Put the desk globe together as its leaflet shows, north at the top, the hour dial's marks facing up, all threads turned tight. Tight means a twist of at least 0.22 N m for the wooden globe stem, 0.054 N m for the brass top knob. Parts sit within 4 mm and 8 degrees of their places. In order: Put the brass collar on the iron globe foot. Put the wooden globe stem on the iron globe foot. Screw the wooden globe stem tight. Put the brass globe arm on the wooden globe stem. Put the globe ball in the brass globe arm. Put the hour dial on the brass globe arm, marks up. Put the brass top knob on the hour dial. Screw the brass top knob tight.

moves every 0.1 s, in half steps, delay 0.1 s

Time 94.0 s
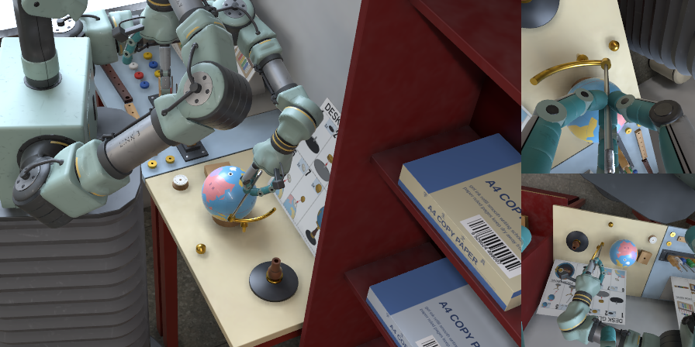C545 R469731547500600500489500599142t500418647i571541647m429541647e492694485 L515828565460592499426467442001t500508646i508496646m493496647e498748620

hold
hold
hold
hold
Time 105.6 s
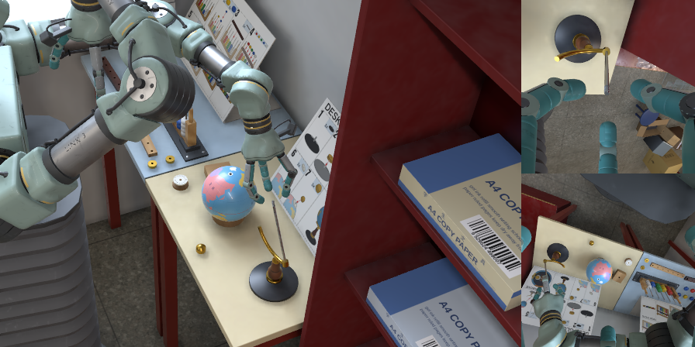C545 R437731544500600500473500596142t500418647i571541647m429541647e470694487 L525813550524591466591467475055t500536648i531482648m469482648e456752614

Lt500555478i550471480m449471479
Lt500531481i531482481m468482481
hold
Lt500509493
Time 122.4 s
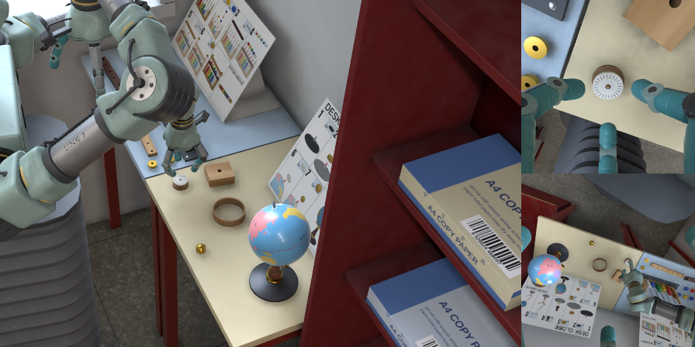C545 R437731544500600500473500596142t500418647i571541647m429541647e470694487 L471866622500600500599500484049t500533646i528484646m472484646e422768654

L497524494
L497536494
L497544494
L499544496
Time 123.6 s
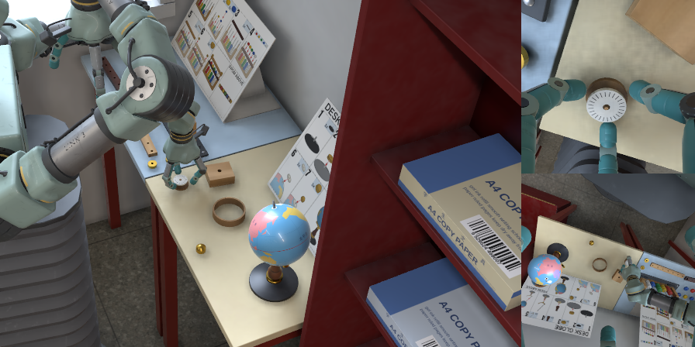C545 R437731544500600500473500596142t500418647i571541647m429541647e470694487 L471877621500600500599500484044t500530646i526485646m474485646e424775651

Lt500496500i496502500m504502500
Lt500496500m504502500
Lt500496500i496502500m504503500
Lt500499500i499500500m501501500
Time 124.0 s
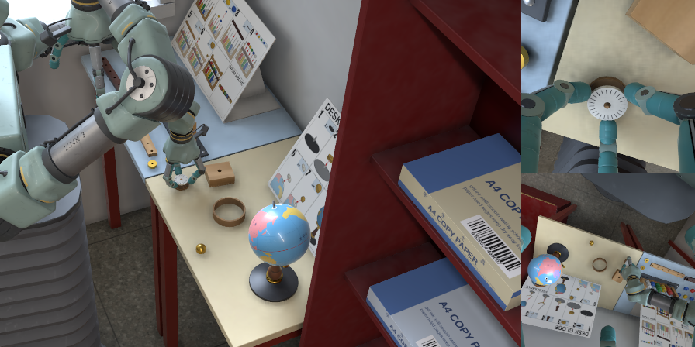C545 R437731544500600500473500596142t500418647i571541647m429541647e470694487 L471877621500600500599500485035t500525647i523487647m478487647e424775651

Lt500497499i495503498m505503498
Lt500494497i492505496m509505496
hold
hold
hold
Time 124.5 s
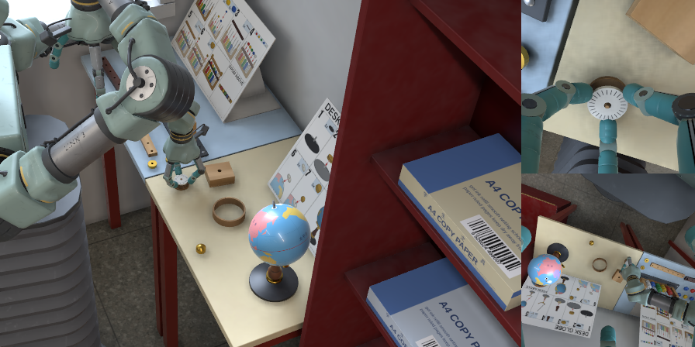C545 R437731544500600500473500596142t500418647i571541647m429541647e470694487 L471877621500600500599500485033t500524646i522488646m478488646e424775651

L499480496
L501460494
L510430483
L523408467498500498500
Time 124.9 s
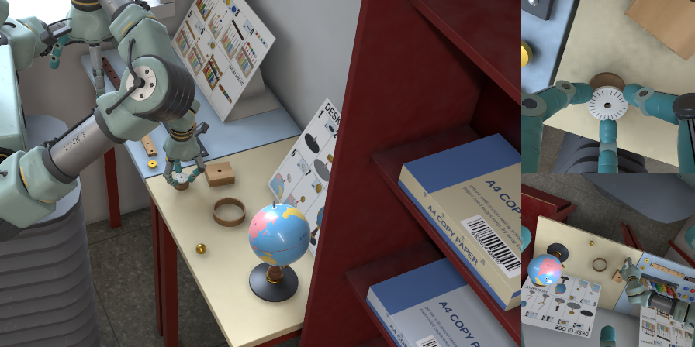C545 R437731544500600500473500596142t500418647i571541647m429541647e470694487 L471874621500600500599500485033t500524646i522488646m478488646e423774652

L537394449495500495500
L545392436491500493500
L553396427489500492500
L555400421489500492500
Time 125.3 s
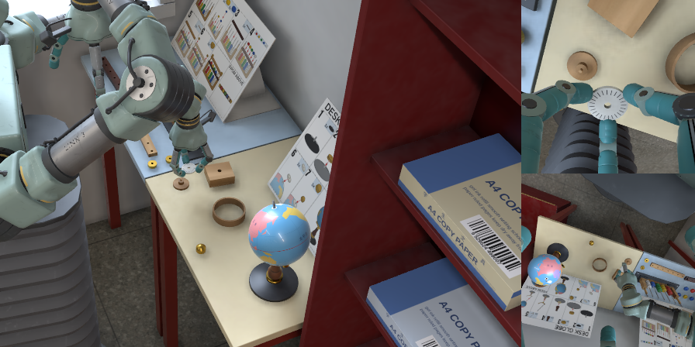C545 R437731544500600500473500596142t500418647i571541647m429541647e470694487 L477858613503600496599496485033t500524646i522488646m478488646e425766652

L560402419489500492500
L562404418487500490500e543458468
L562408416485500490500
L563410414485500490500
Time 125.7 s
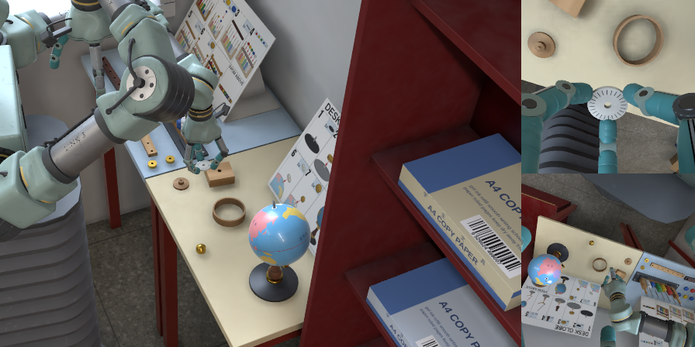C545 R437731544500600500473500596142t500418647i571541647m429541647e470694487 L487842600508599490598491485033t500524646i522488646m478488646e431759648

L563410412485500490500
L565410412486500488500
L565414412486500488500
L565414412486500488500
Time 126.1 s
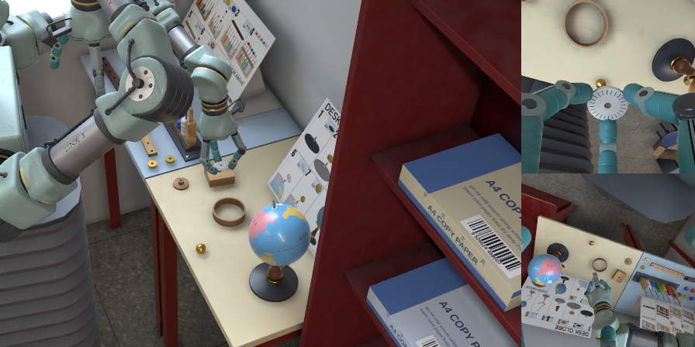C545 R437731544500600500473500596142t500418647i571541647m429541647e470694487 L498827585514597481598483486033t500524646i522488646m478488646e438753642

L565416412487500490500
L565416410487500490500
L567420408487500490500
L565424408487500490500i493503498
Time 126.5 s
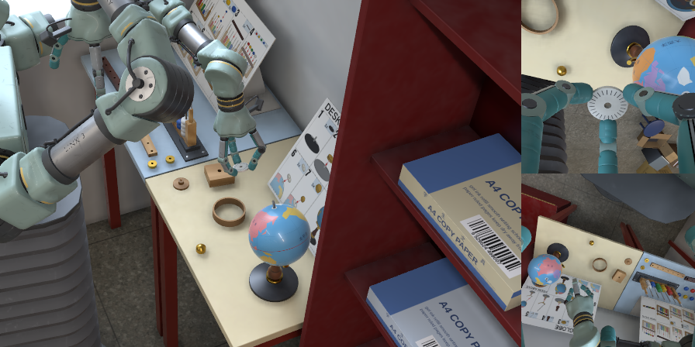C545 R437731544500600500473500596142t500418647i571541647m429541647e470694487 L510814571519595474597477488033t500524646i522488646m478488646e445749634

L565434412489500490500
L558448419
L543478439495500495500
L528502459
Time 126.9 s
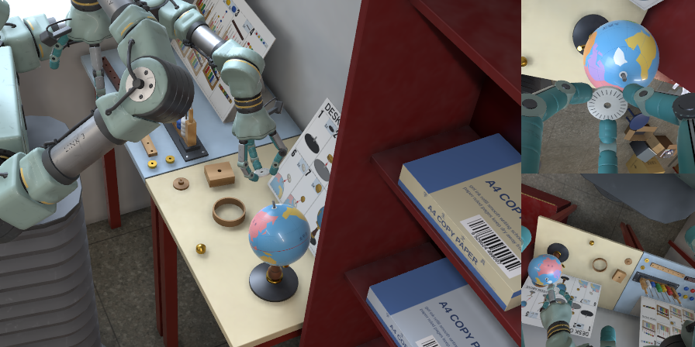C545 R437731544500600500473500596142t500418647i571541647m429541647e470694487 L521804557523592469595472489033t500524646i522487646m478487646e452746622

L511512479
L503508492
hold
hold
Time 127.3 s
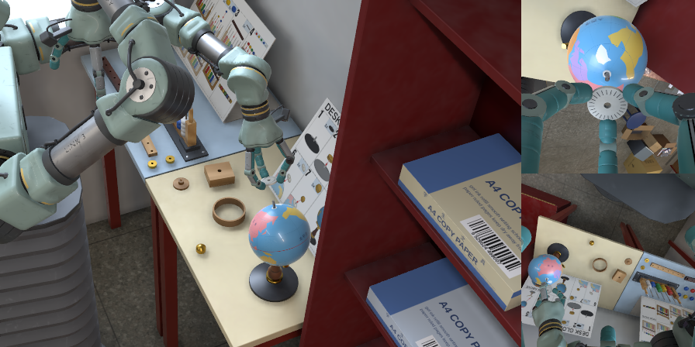C545 R437731544500600500473500596142t500418647i571541647m429541647e470694487 L524805553524592468595472489033t500524646i522487646m478487646e455747616

hold
hold
L501510494
L503522490
L506534487
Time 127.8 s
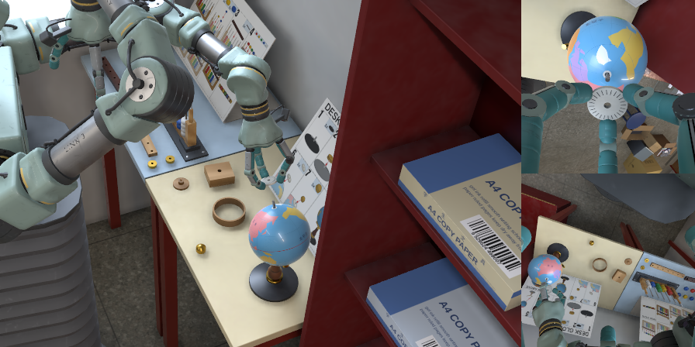C545 R437731544500600500473500596142t500418647i571541647m429541647e470694487 L524805553524592468595471489033t500524646i522487646m478487646e455747616

L508540487
L508538485
L508534487
L503522490
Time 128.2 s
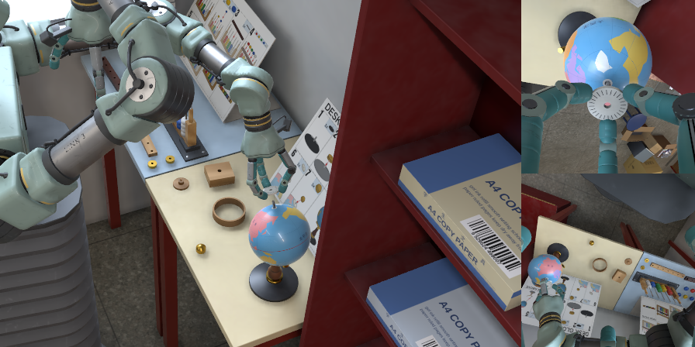C545 R437731544500600500473500596142t500418647i571541647m429541647e470694487 L525812551524592468595472489033t500524646i522487646m479487646e456751614

hold
hold
L496498497
hold
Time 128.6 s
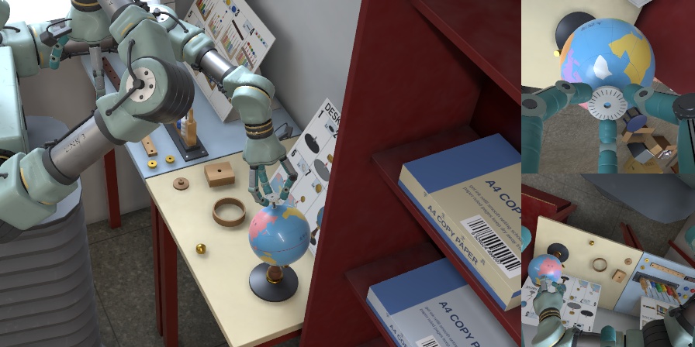C545 R437731544500600500473500596142t500418647i571541647m429541647e470694487 L526815550524592468595471489033t500524646i522487646m479487646e457753612

hold
L498500498
L498504498
L499508496
L499510494
L501512494
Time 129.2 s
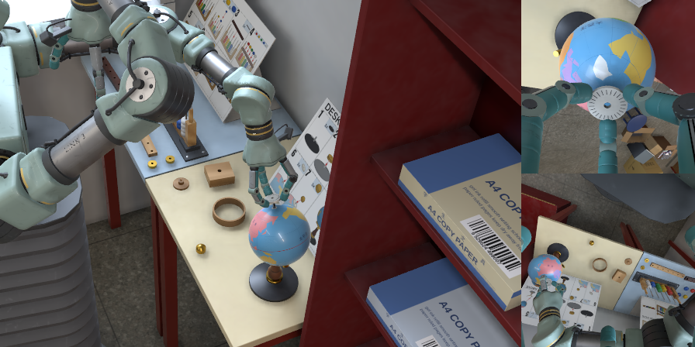C545 R437731544500600500473500596142t500418647i571541647m429541647e470694487 L526816549524592468595471489033t500524646i522487646m479487646e457754612

L501512494
L501510496
L501510496
hold
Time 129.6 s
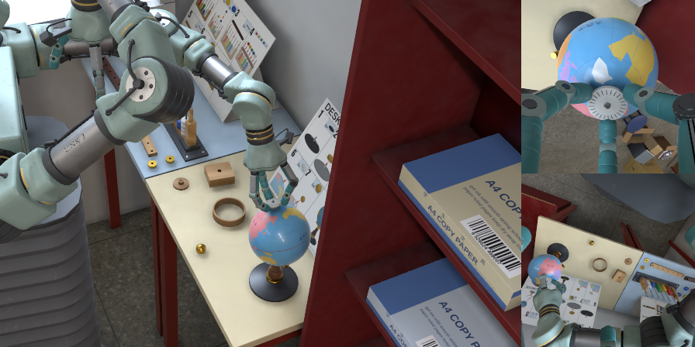C545 R437731544500600500473500596142t500418647i571541647m429541647e470694487 L527818548524592468595471489033t500524646i522487646m479487646e457756611

hold
hold
L496498497
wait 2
Lt500497499i496502498m505503498
Lt500499500i499500500m501500500
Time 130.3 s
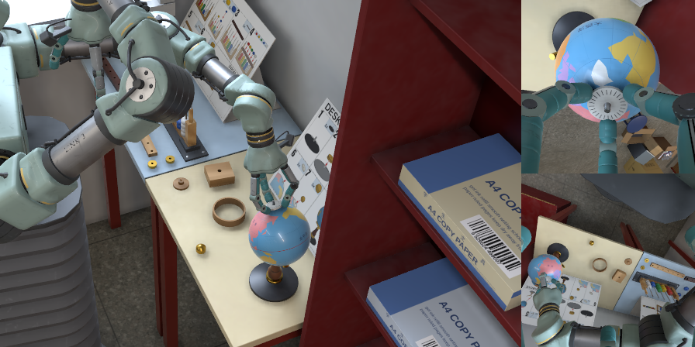C545 R437731544500600500473500596142t500418647i571541647m429541647e470694487 L527819548524592468595471489033t500524646i522487646m478487646e458756610

Lt500501500i501499500m499499500
Lt500503500i502499500m498499500
Lt500504500i503498500m497498500
Lt500504500i503498500m497498500
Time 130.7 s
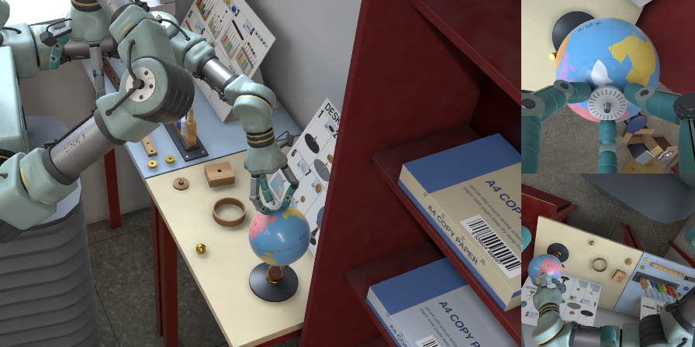C545 R437731544500600500473500596142t500418647i571541647m429541647e470694487 L527819548524592468595471489037t500526646i523486646m477486647e458756610

Lt500503500m497498500
Lt500502500i502499500
Lt500502500
Lm499500500
L495490503i500501500m501501500
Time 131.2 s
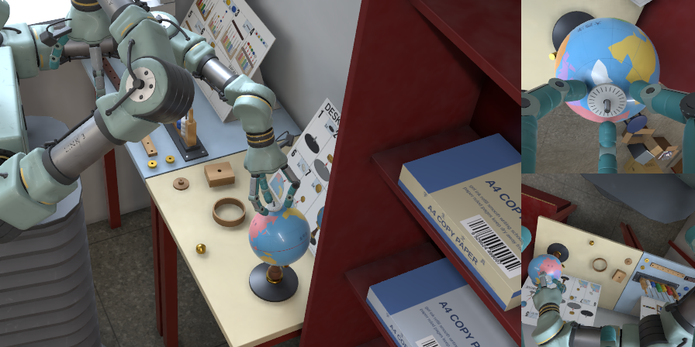C545 R437731544500600500473500596142t500418647i571541647m429541647e470694487 L527819548524592468595471489046t500531646i527484646m473484647e458756610

L491474507t500496499i495503498m505504498
L479454517500498500500t500498500i498501500m502502500
L462436529501492504500t500496500i497501500m502501500
L440442540503484508500t500500501i499500500m501500500
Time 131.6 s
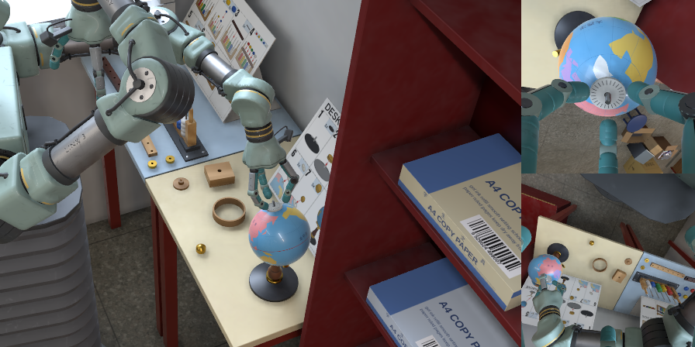C545 R437731544500600500473500596142t500418647i571541647m429541647e470694487 L526815550524592468595471490040t500529646i524486646m476487646e457754612

L417474543504474517500t500496499i494503498m507503498
L403520541505462521500t500500501i500501500m501500500
L402560535506452527500t500497499i497502499m504502499
L407588529508442529500t500501500i501500501m499500501
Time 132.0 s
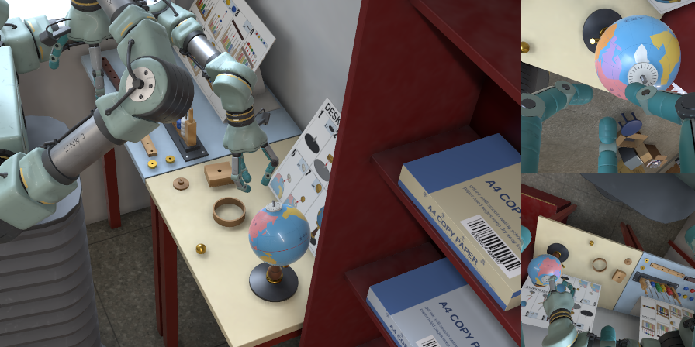C545 R437731544500600500472500596142t500418647i571541647m429541647e470694487 L513812557521594474598480505034t500527646i521488645m479488646e453748621

L416606525510438530500t500500501i501499501m498499501
L424614522512434528500t500501501
L431620517513434526500i501499501
L437622515515434524500
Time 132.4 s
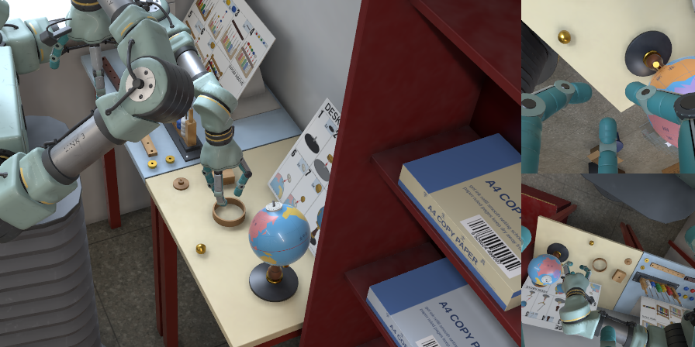C545 R437731544500600500473500596142t500418647i571541647m429541647e470694487 L499830562512598485592494538036t500527647i522487646m478487646e451755625

L443626514515436522500
L452628511516440518500
L462628509514448514500
L473616504511460510500
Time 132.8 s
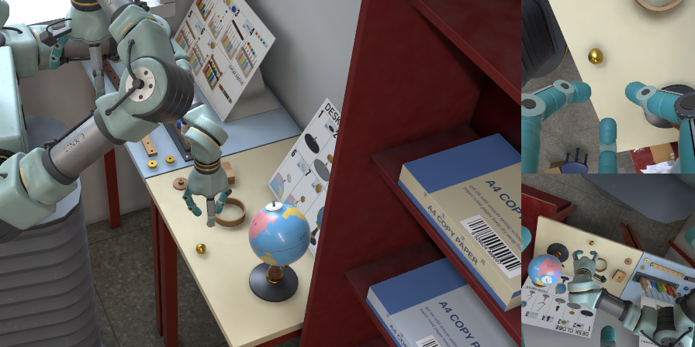C545 R437731544500600500473500596142t500418647i571541647m429541647e470694487 L490851564503600496573501568037t500527647i523487647m478487646e451767622

L483594504507476507500
L492562501504490503500
L496532499
hold
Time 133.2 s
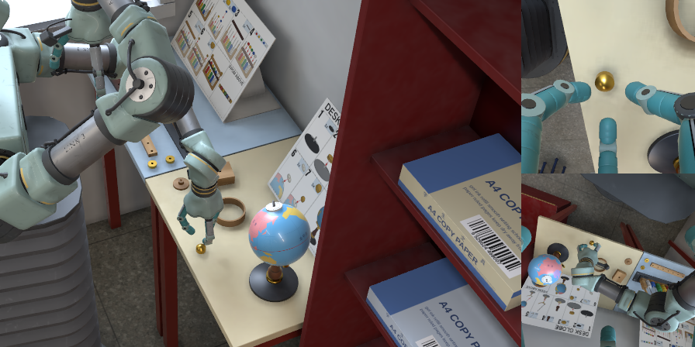C545 R437731544500600500473500596142t500418647i571541647m429541647e470694487 L488867565499600500563500578037t500527647i523487647m478487646e451778618

hold
L498498500
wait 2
L496510497
L494522497
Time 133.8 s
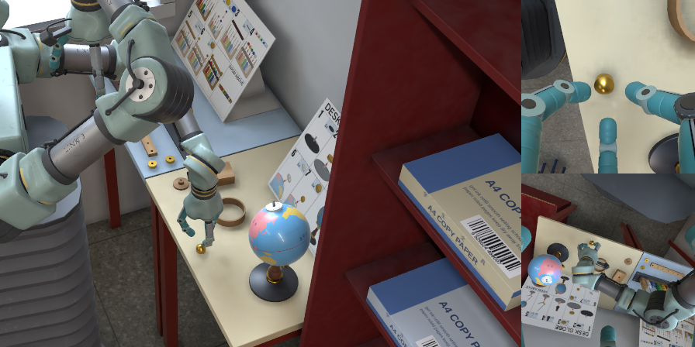C545 R437731544500600500473500596142t500418647i571541647m429541647e470694487 L488868565500600500563500578037t500527647i523487647m478487646e451780617

L495538495
L495544495
L496546497
L496542497
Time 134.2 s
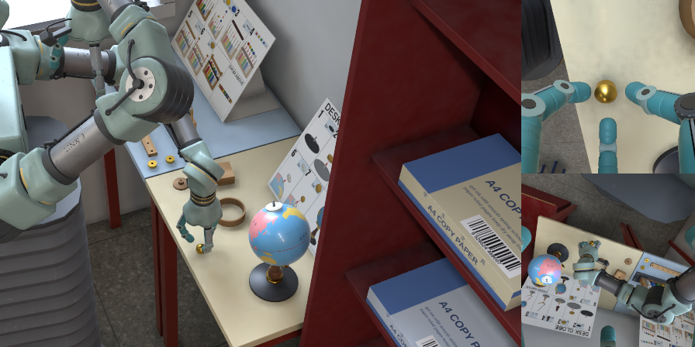C545 R437731544500600500473500596142t500418647i571541647m429541647e470694487 L487874564500600500563500578037t500527647i523487647m478487646e450783616

L498528500
hold
L498502500
Lt500496500i497502500m503502500
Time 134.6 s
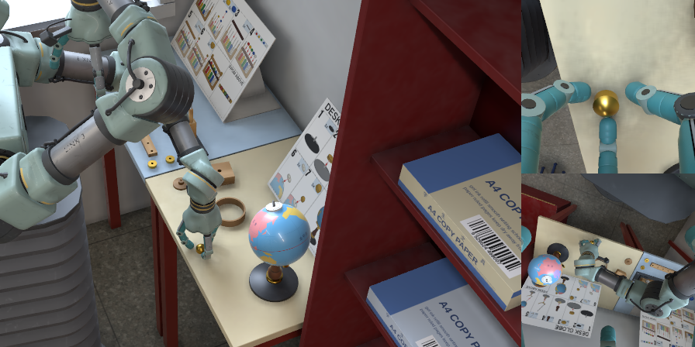C545 R437731544500600500473500596142t500418647i571541647m429541647e470694487 L487879564500600500563500578037t500527647i523487647m478487646e449787614

Lt500495500i496503500m504503500
Lt500495500i495503500
Lt500495500i495503500m504502500
Lt500495500i495503500m504502500
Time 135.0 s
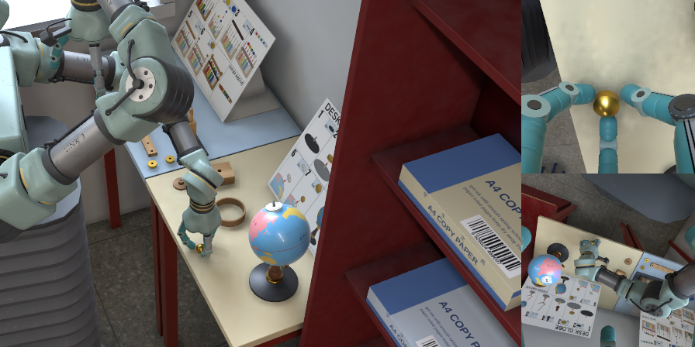C545 R437731544500600500473500596142t500418647i571541647m429541647e470694487 L487879564500600500563500578027t500522647i519489647m481489647e449787614

Lt500495500i495503500m504502500
Lt500495500i499500500m500500499
Lt500498499i496502498m503501499
Lt500494497i490506495m510505496
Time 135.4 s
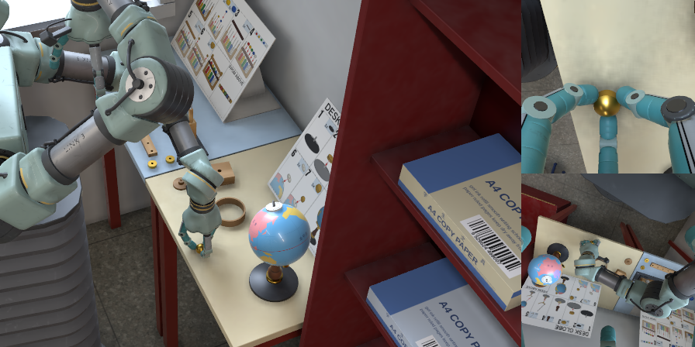C545 R437731544500600500473500596142t500418647i571541647m429541647e470694487 L487879564500600500563500578022t500517647i517490648m482490647e449787614

Lt500490494i484510491m516509492
Lt500487493i482510489m518510490
Li482509490
Lm517509491
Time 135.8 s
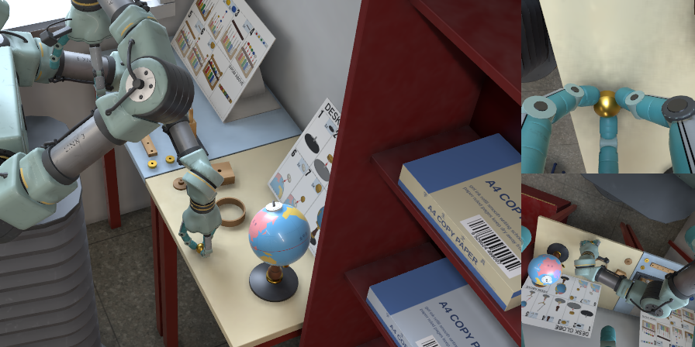C545 R437731544500600500473500596142t500418647i571541647m429541647e470694487 L487879564500600500563500578019t500516646i515492646m483491646e449787614

Lt500490496i485508493m515507493
Lt500492497i488507494m512506494
Lm513506494
hold
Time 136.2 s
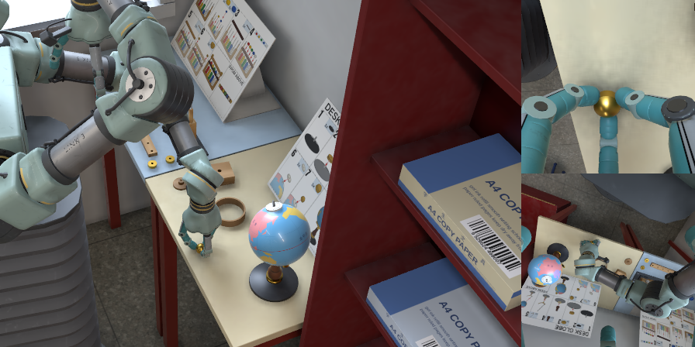C545 R437731544500600500473500596142t500418647i571541647m429541647e470694487 L487879564500600500563500578019t500516646i516491647m483491646e449787614

L498488500
L498470500
L502442498500496500500
L508408497498490498500
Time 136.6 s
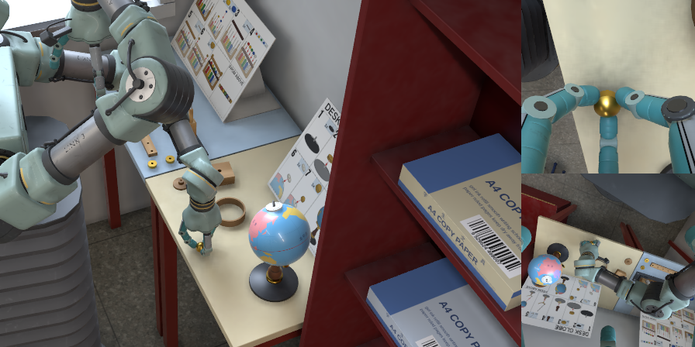C545 R437731544500600500473500596142t500418647i571541647m429541647e470694487 L487877564500600500563500578019t500516646i516492647m483491646e449787614

L517380496494478497500
L525362493489460494500
L536358491485442494500e502432533
L544360490479428493500e498444530
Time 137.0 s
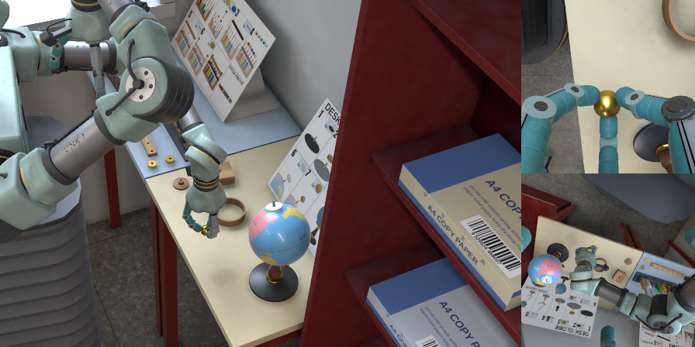C545 R437731544500600500473500596142t500418647i571541647m429541647e470694487 L490858564503600496551502586019t500516646i516492647m483491646e451777619

L552362487477418493500i487506494m513505494e496450526
L559366486473414494500
L563370485470412498500t500491495i486506493
L569372483466412499500m513506494
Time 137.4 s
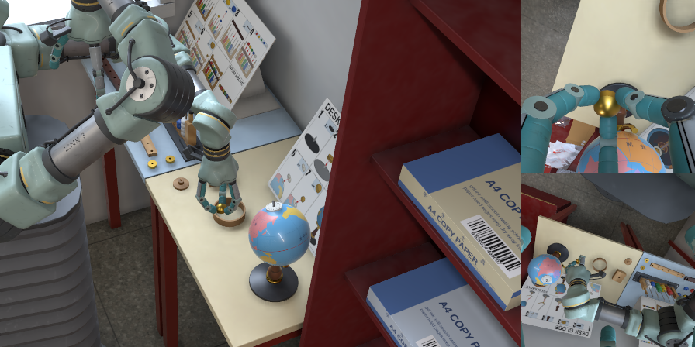C545 R437731544500600500472500596142t500418647i571541647m429541647e470694487 L500836561511598486508514599019t500516646i516491647m484491646e450768624

L573374482465414501500t500490495i484508492m515507493
L575376480465418503500t500489495i483509491m517508492
L576384478467428505500t500488495i482509490m518509491
L574398476471440506500
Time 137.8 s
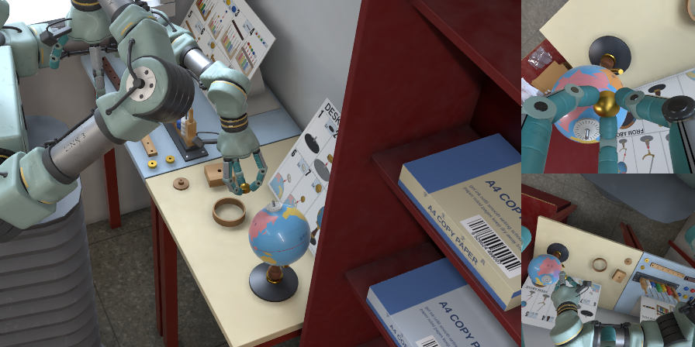C545 R437731544500600500473500596142t500418647i571541647m429541647e470694487 L512815558519595474461532586019t500516646i516491647m484491647e451763624

L564428475479456505500
L546468476488472502500t500491496i485508492m515507492
L527500482494486501500t500493497i487507494m513506494
hold
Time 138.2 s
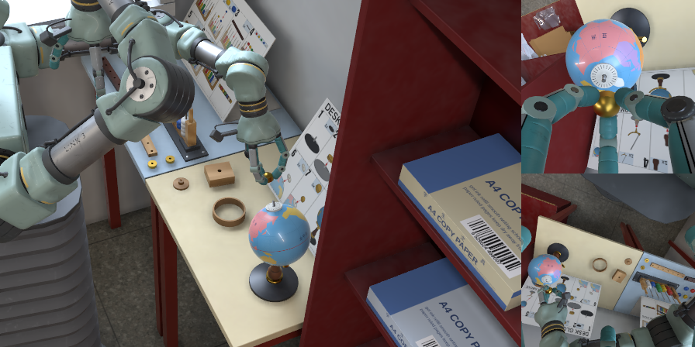C545 R437731544500600500473500596142t500418647i571541647m429541647e470694487 L523805554524592468440539570019t500516646i516491647m484491647e454759618

hold
L498500500t500492496
hold
hold
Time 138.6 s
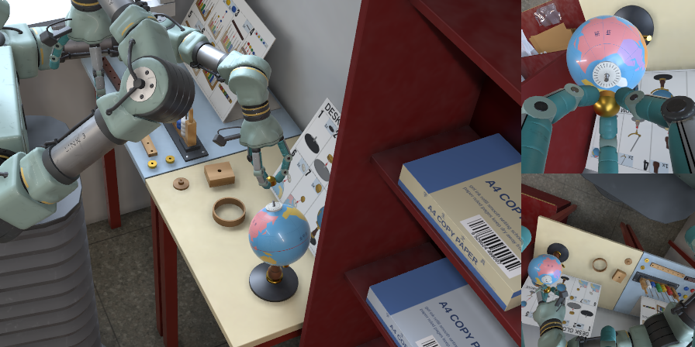C545 R437731544500600500473500596142t500418647i571541647m429541647e470694487 L524806554524592468439540569019t500516646i516491647m484491647e455760616

L497512492
L498526486
L501540482
L504540482
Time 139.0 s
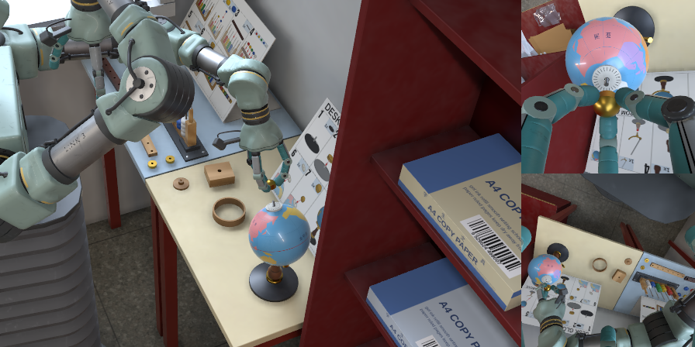C545 R437731544500600500473500596142t500418647i571541647m429541647e470694487 L524809552524592468439540569019t500516646i516491647m484491647e455762615

L504528486
L501514492
L498502498
hold
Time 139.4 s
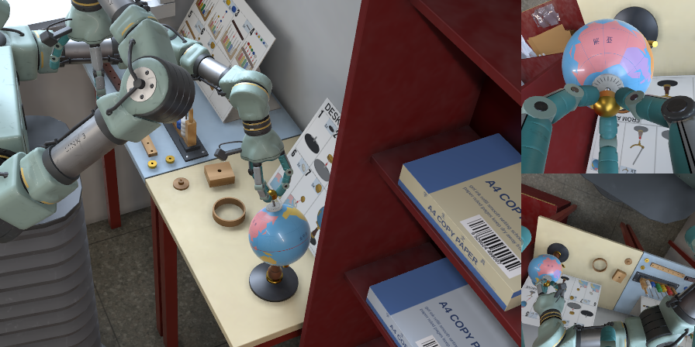C545 R437731544500600500473500596142t500418647i571541647m429541647e470694487 L525814550524592468439540569019t500516646i516491647m484491647e456765613

Li486506493m513505494
hold
L498500500
L500504498
L501508496
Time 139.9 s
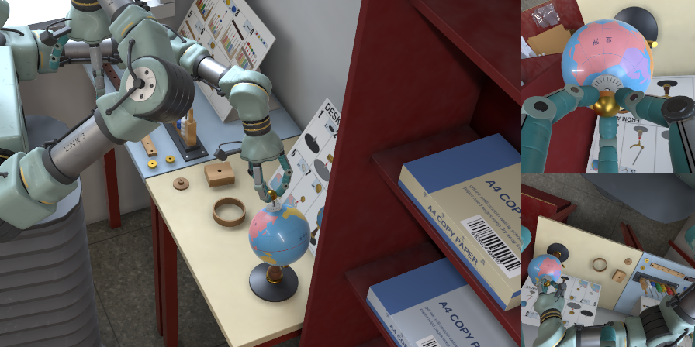C545 R437731544500600500473500596142t500418647i571541647m429541647e470694487 L525814551524592468439540569019t500516646i516491647m484490647e456765613

L501510494
L501510494
L501510494
L501510494
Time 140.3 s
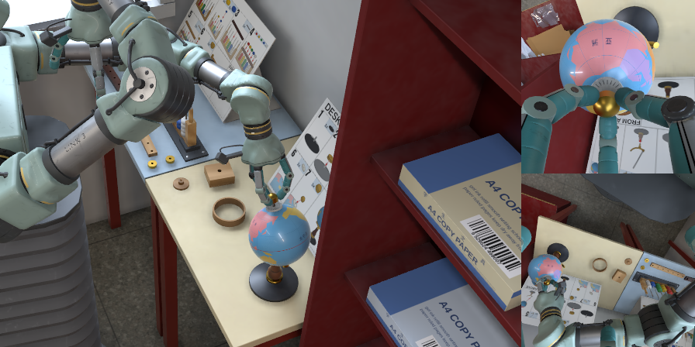C545 R437731544500600500473500596142t500418647i571541647m429541647e470694487 L526816550524592468439540569019t500516646i516491647m484490647e456766612

L501508496
L499504496
Li485507492m514506493
L496498499t500491496i484508492m516507492
